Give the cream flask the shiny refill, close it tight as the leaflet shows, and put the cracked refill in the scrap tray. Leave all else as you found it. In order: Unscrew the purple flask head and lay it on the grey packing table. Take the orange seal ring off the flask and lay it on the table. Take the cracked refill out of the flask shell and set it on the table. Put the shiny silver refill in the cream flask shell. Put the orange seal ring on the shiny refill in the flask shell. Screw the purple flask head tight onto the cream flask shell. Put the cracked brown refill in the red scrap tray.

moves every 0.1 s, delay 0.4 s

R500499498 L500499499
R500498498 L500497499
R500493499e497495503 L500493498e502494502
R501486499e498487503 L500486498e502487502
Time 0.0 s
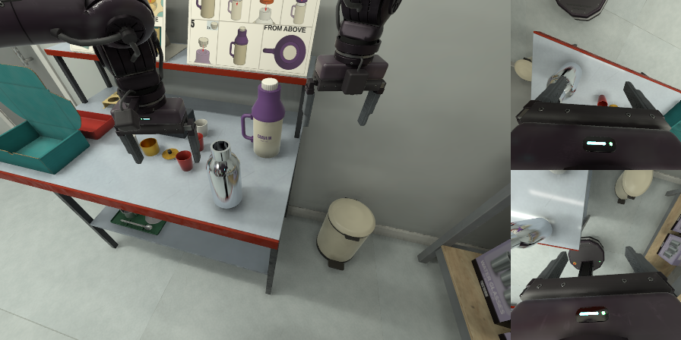C546 R541568352500600500600500503110e576499285 L453581337500600500400500497110e405508280 E499546

R500480498e497482502 L500480499e502481502
R500476498e495480502 L501476499e503479502
R500475498e495479502 L501475498e503479502
R500476499e496480502 L500476498e503479502
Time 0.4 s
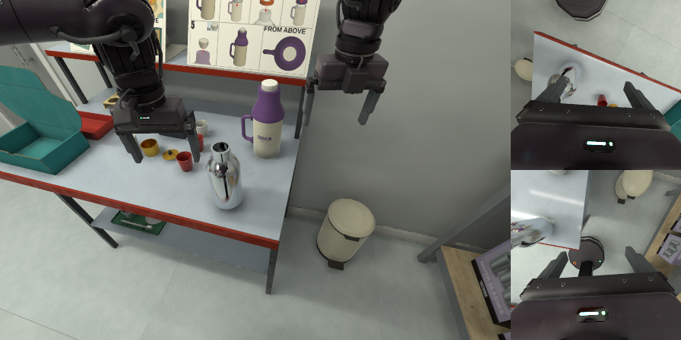C546 R541568352500600500600500503110e576500285 L453581337500600500400500497110e405508280 E499546

R500478499e496481503 L500478499e503480502
R500480499e497481503 L500480499e503481502
R501480498e497481502 L500480499e502481502
R501480498e498482502 L500480498e502481502
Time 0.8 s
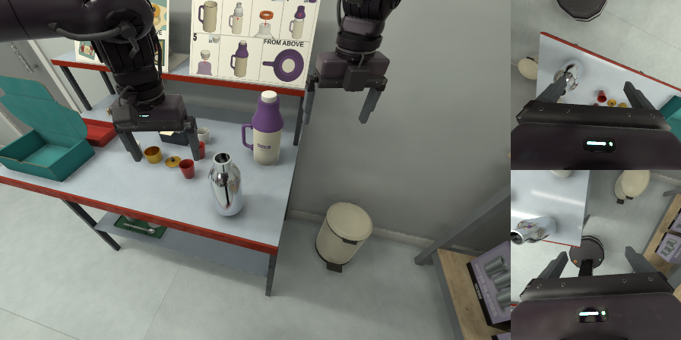C545 R541567352500600500600500503110e575500285 L453580337500600500400500497110e406508280 E499546

R500481498e498482503 L501480498e502481503
R500480498e497481503 L501480498e502481503
R500480499e497481503 L500481499e502481503
R500479499e497481503 L500479499e502480502
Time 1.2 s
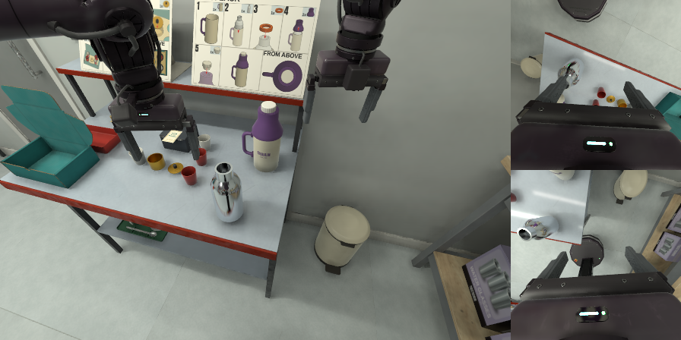C546 R541567352500600500600500503110e575500284 L453579337500600500400500497110e406508279 E499546

R500480499e498481503 L500480499e502480502
R500485498e500482504 L500484498e501481503
R501492498e500490504 L500491498e501489503
hold
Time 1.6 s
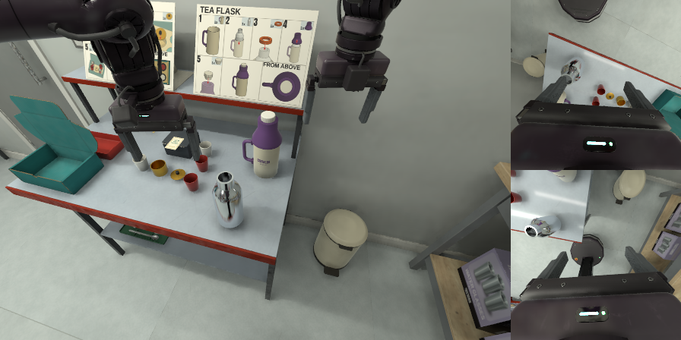C545 R541567352500600500600500503110e575500285 L453580337500600500400500497110e405508279 E499546

hold
hold
hold
hold
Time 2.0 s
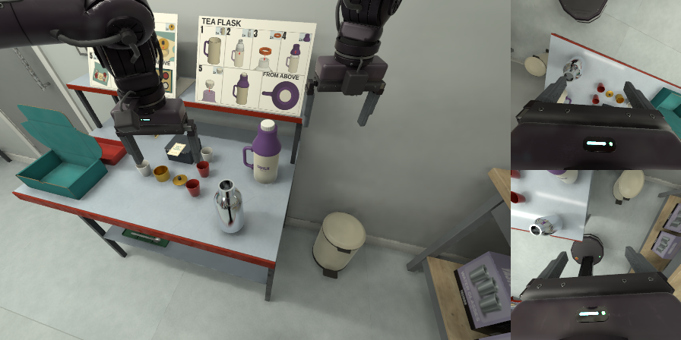C545 R541569352500600500600500503110e576500285 L453581337500600500400500497110e405508280 E499546

L501499498 E507500
R500499498 E529501
E561503
E593505
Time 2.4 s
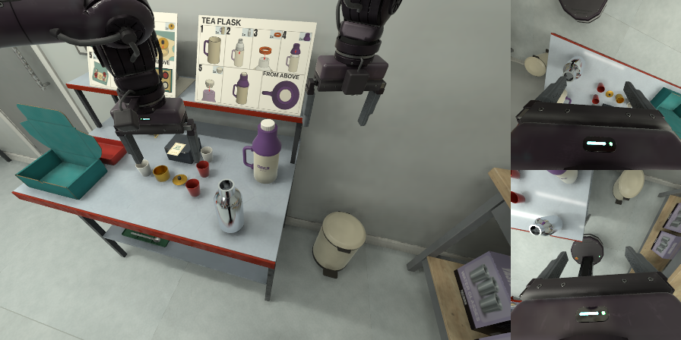C546 R541569352500600500600500503110e576500285 L453581337500600500400500497110e405508279 E499546

E614506
E618506
E604506
E574504
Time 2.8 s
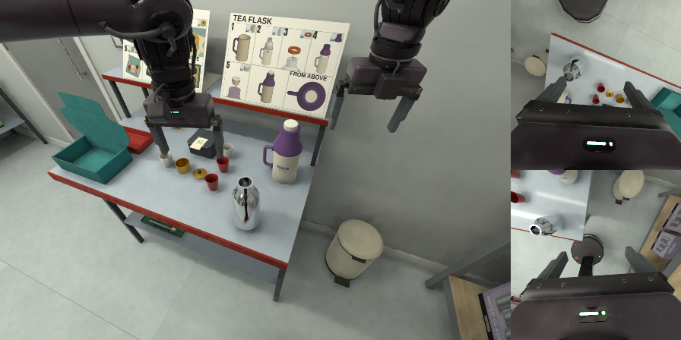C546 R559568344500600500599500487110e584499272 L471581343500600500401500513110e414508294 E508546

hold
hold
hold
hold
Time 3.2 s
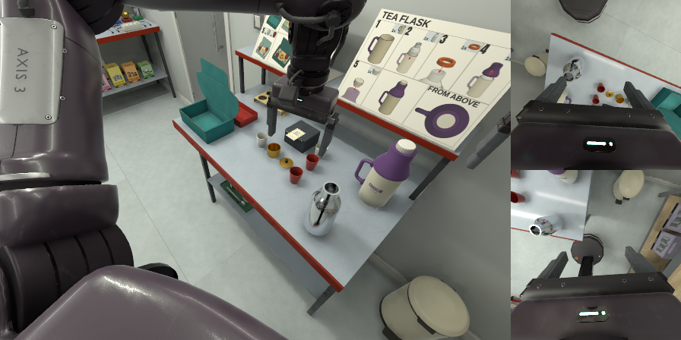C547 R605568303500600500581500442110e593499228 L526581343500600500419500558110e453507327 E536548

hold
hold
hold
B502502497
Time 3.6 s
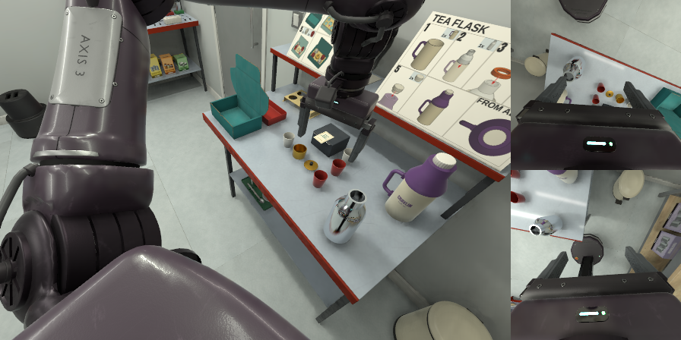C548 R611568293500600500576500435110e592499219 L537581341500600500425500566110e462507331 E541548

B509506487
B518513473
B527519460
B535524450
B540527443
B542528439
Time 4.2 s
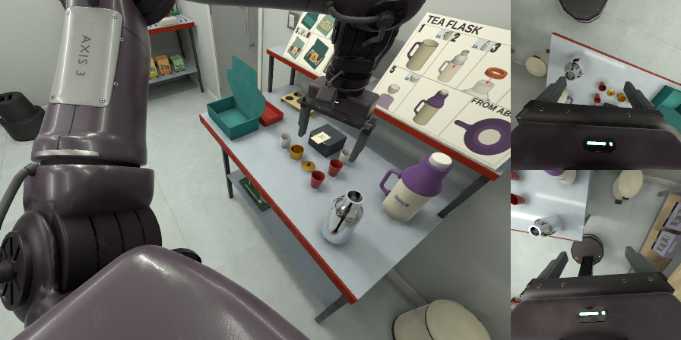C547 R612567293500600500576500435110e593499221 L537580341500600500425500566110e462507331 E541548

B542527439
B539526442
B534523449
B527518459
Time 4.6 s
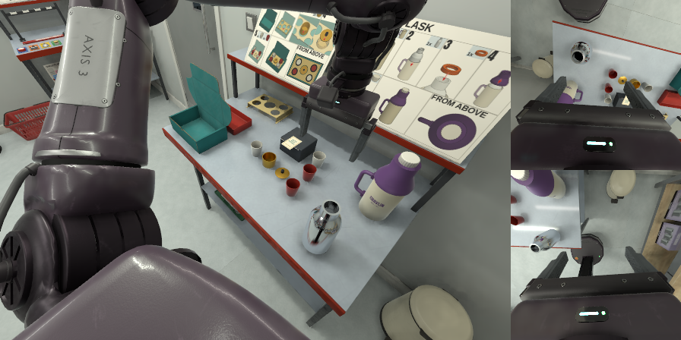C548 R612568293500600499576500435110e592499220 L537581341500600500425500566110e461507327 E541548

B519513472
B509507486
hold
hold
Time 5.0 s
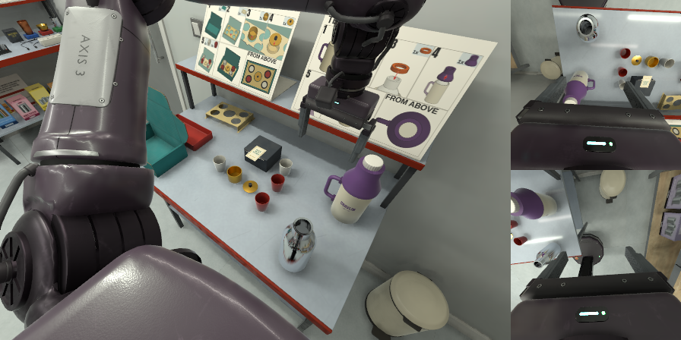C548 R611568292500600500576500435110e592499218 L536581340500600500425500566110e460507328 E541548

hold
hold
hold
hold
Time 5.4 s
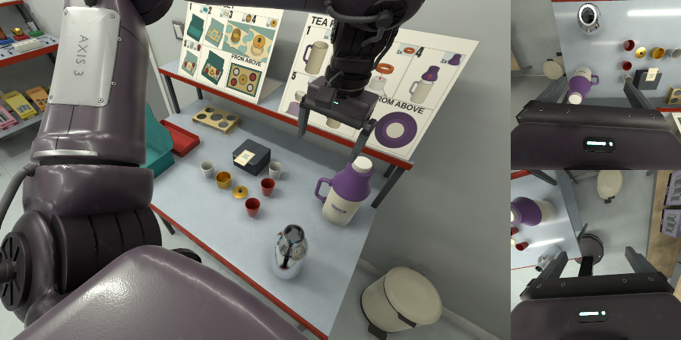C548 R611568292500600500576500435110e592499218 L536580340500600500425500566110e462507330 E541548

L499500500
hold
hold
R498500498 L499499498500501500488
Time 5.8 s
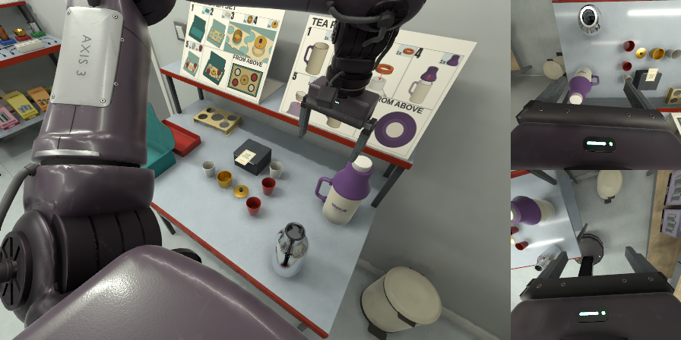C548 R611568293500600500576500435110e592499220 L537581341500600500425500566110e463507331 E541548

R499504501502499500500 L502501500500507500500e506496496
R498509505504497500500e505503496 L504503501500515500500e507490491
R496516508507494500500 L507503502500528500500e510485486
R493521512511492499500 L509504502500539500500e514487488
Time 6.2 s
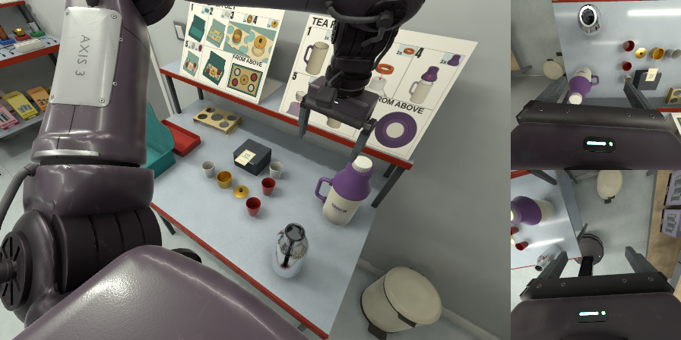C548 R611568293500600500576500435110e592499219 L537580340500600500425500566110e462507331 E541548

R491527515514490499500 L511505503500545500500e516493492
R489532519517488499500 L512507504500549499500e517499496
R488534522518487499500 L512507505500550499500
R487534522518486499500 L511507505501549500500e517502498
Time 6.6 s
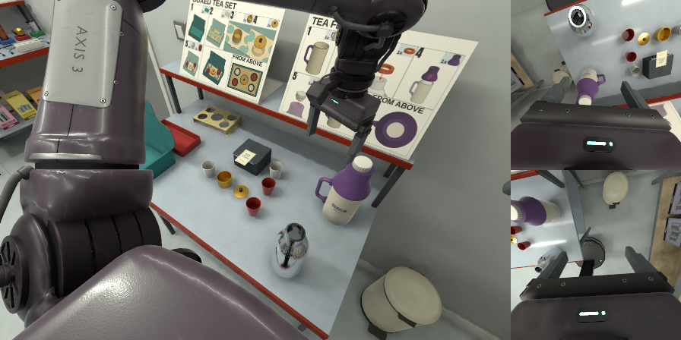C548 R610573296500600508580505440110e595500216 L539582342500600500450500587098e465503327 E541548

R486534522518486499500 L511507505501549500500e517503499
R486533521518487499500 L511506504500550499500e517505500
R486533521519487499500 L511506504500550500500e517508502
R486533521519487499500 L511506505500549500500e517509502
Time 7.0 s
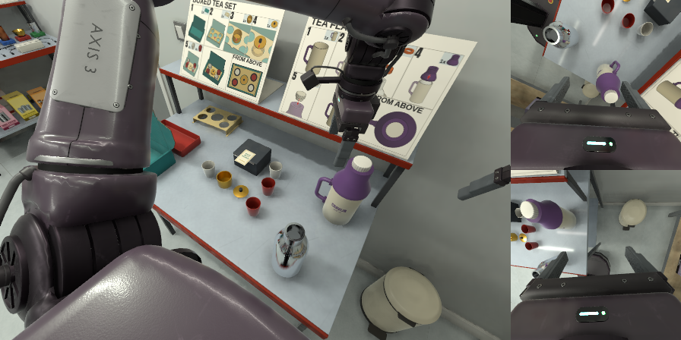C548 R605588305498595532589516458110e605510208 L544585344500600499522501597098e470501325 E541548

R487533520518487499500 L511507504500550500500e517508501
R487533520518486499500 L511507504500550499500e516508501
R486533520518486499500e510540507 L511507505500549499500e517510501
R486534519518487499500e509547508 L511507505501549500500e517510501
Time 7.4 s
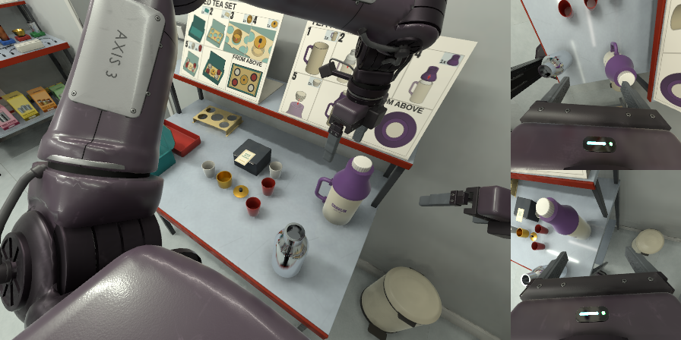C548 R599603315490583555596523483110e612522204 L550588347499600500584501555098e477503325 E541548

R486533519518487499500e505545512 L511506504501550500500e518509500
R486533518518487499500e500541518 L511506504500550500500e517509499
R486533519519487499500e497541523 L511507505500550500500e517511499
R486533519519487498500 L510507505500550499500e517511499
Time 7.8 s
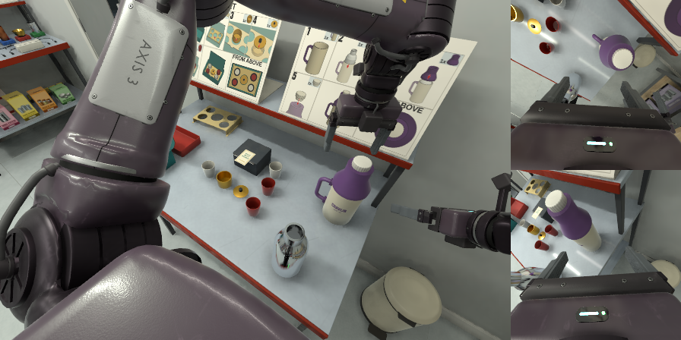C548 R593618324477566571597523509110e617537206 L556592349500600500598500481098e482506325 E541548

R485532518518487498500 L511506505500549499500e518510497
R485531517517487499500 L510506505500549500500e519511496
R487527514515489499500 L510507504500550500500e519512496
R489522510513491499500 L511507504500550500500e519513496
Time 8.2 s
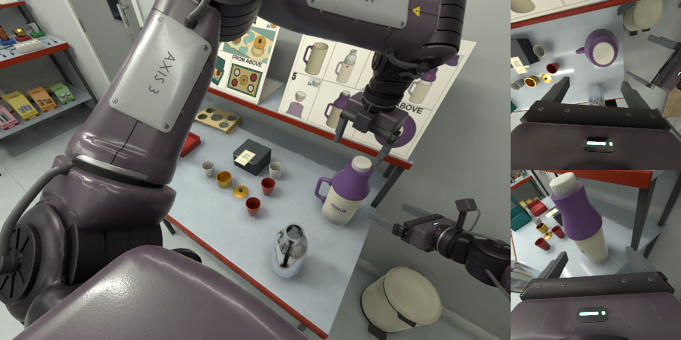C548 R588633333463545581593516534110e617555212 L561595351500600500557501418098e489509325 E541548

R491515507509494499500 L510506504500550500500e519514496
R494510504505496499500 L509507503500549500500e517513496
R497504502503498500500 L506509502500547500500e514513497
R498500500 L503510501500542500500e510511498
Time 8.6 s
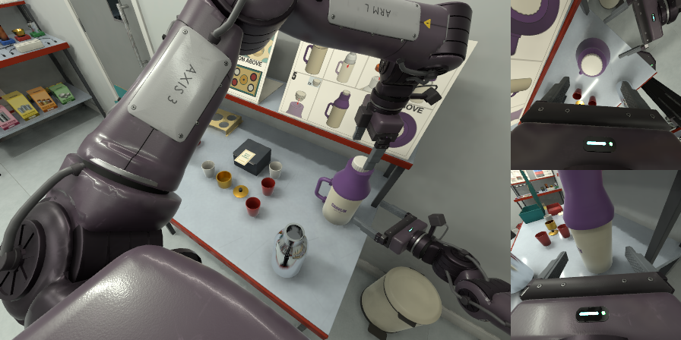C548 R582646340448526581585504553110e611574223 L567598353500600500484500401098e495513324 E541548

L500510500500529500500e506508499
L499507499500516499500e505506500
L498504499500507500500
hold
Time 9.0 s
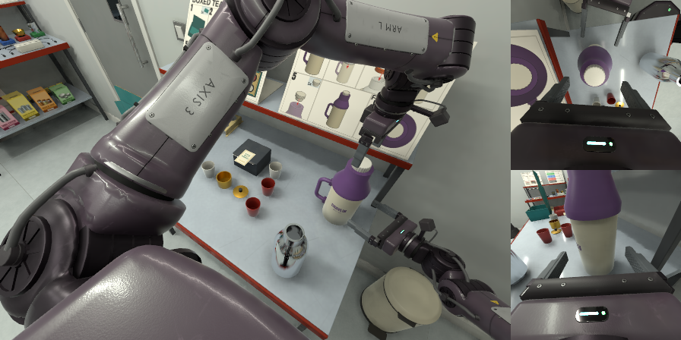C548 R580650342444520580582500558110e605583228 L571602355500600500422500438098e501517323 E541548

hold
hold
hold
R498498499 L497499499
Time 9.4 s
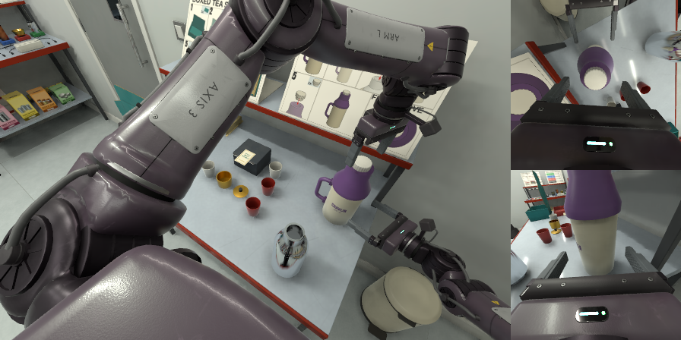C548 R580650342444520580582500557110e605583228 L571605355500600500410500457098e502518323 E541548

L496499498
hold
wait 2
R495501504 L499504500
R491503511 L499509500
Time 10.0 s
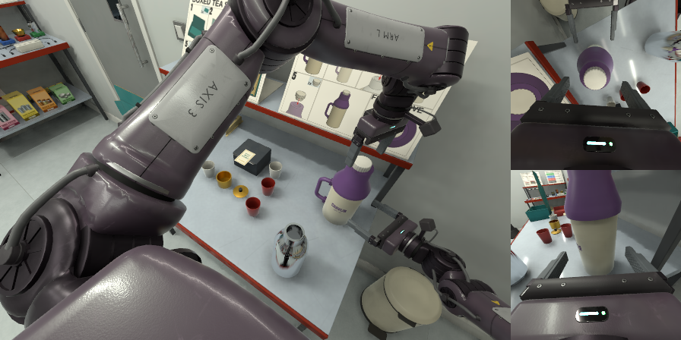C548 R580649342444520580582500557110e605583228 L571605355500600500410500457098e501518323 E541548

R485504519 L499516500
R481504525 L499521501
R480503526 L499521500
R482501523 L498519499
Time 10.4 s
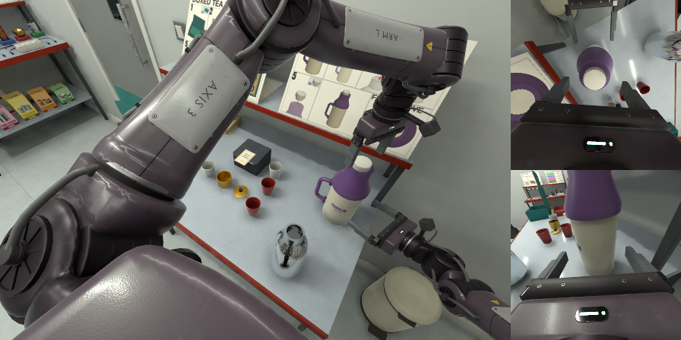C548 R580650343444520580582500557110e605584229 L571605355500600500410500457098e501519323 E541548

R487500516 L498513499
R492499509 L498508498
R496499503 L499503498
hold
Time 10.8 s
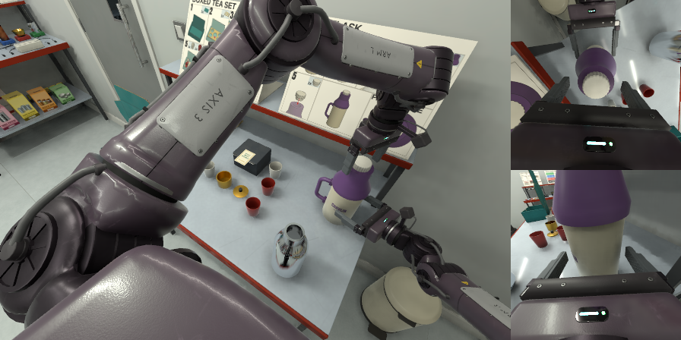C548 R573652353444520580582500558110e597588236 L571614356499600500410499456098e502523324 E541548

R499499499
hold
R498499498500500500460 L498499499500500499460
R499499498500500500460 L498499499500500499460
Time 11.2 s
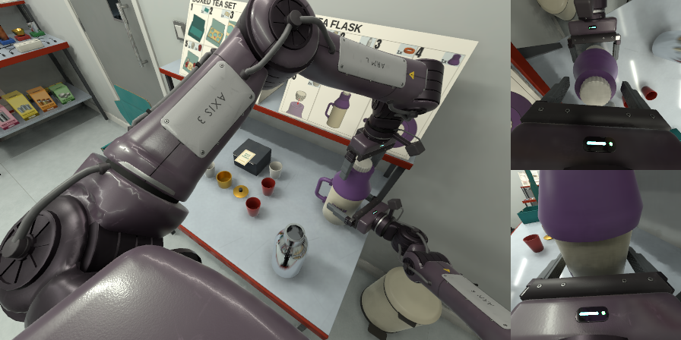C548 R569652358444520580582500557110e593590240 L571618355500600500410500457098e503525325 E541548

R499498498500500499460 L499499499500500500460
R499498499
hold
R499499498500500500460 L498499499500500500460
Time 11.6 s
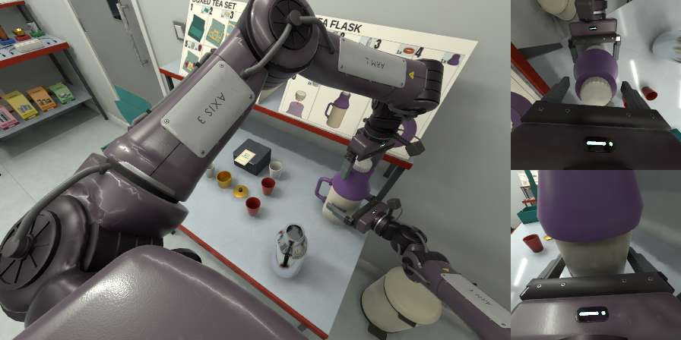C548 R569653359444520580582500557110e592590241 L571618356500600500410500457098e502525326 E541548

R499499498500500500490 L498500499500500500460
R499499498500500500490 L499499499500500500490
R499499498500500500490 L499499499501499500490
L499499499500492500490
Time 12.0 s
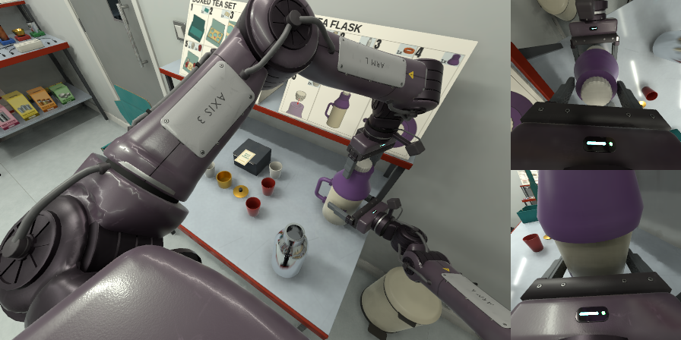C548 R569652359444521580582499558100e593590241 L571618356500600500410500457071e503525326 E541548

R499500499 L499499499500483500500e503512503
L499499499500470500500
R499501499 L498499500500458499500
L499499499500451499500
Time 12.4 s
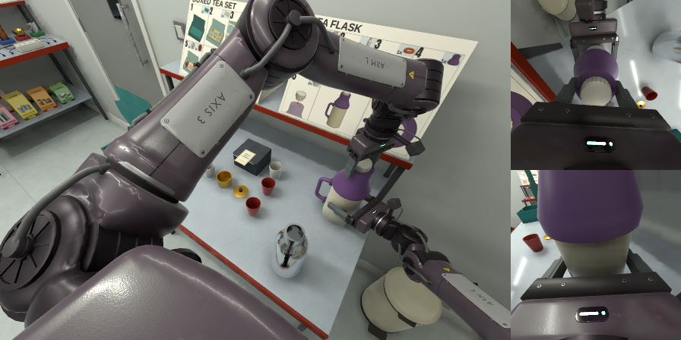C548 R569652359444521580582499558100e593590241 L571618355500600500410500456069e503525326 E541548

L499499500500449500500
L499499500500449500500
L499499499500449499500e503508501
L499499499500449499500e503502499
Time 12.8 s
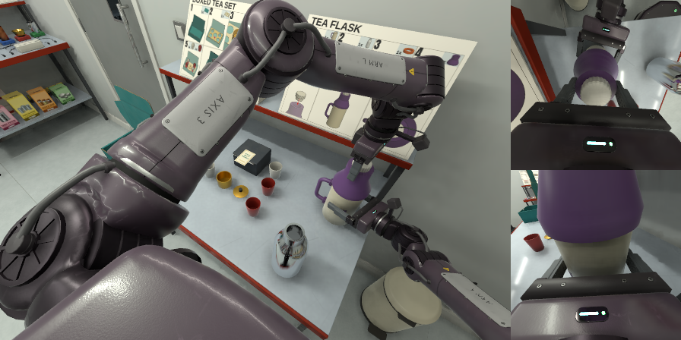C548 R569653359443521580581499558100e592590241 L571618356500600500436500423069e502529328 E541548

L500499499500450499500e505500497
L500499500500449499500e503501498
L500499500500449499500
L500499500500449499500e503503499
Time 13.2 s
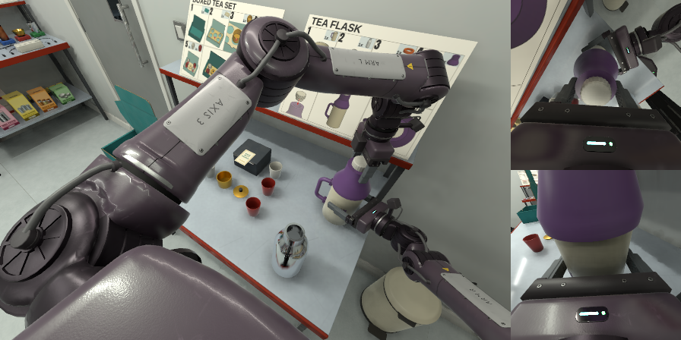C548 R569652359444521580582500557100e592590241 L571618356500600500510500400069e502533330 E541548

L499499500500449499500e503499498
L499499499501449499500e502500499
L500499500501449499500e502502499
L500499500500449499500e503503499
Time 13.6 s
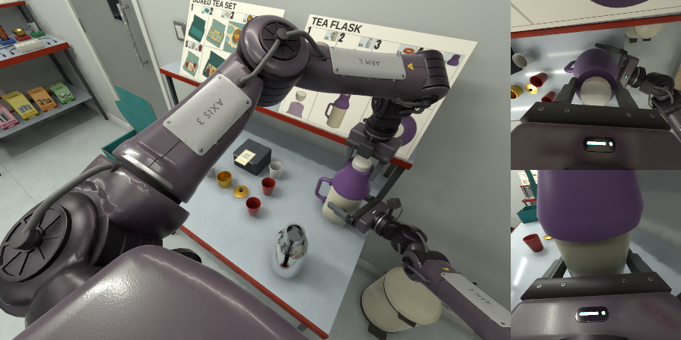C548 R569652359444521580582500557100e592590241 L571618356500600500577500436069e502534330 E541548

L499499500500449499500e501503500
L499499500501449499500e502502499
L499499500501449499500e504501498
L499499500500449499500e503500498
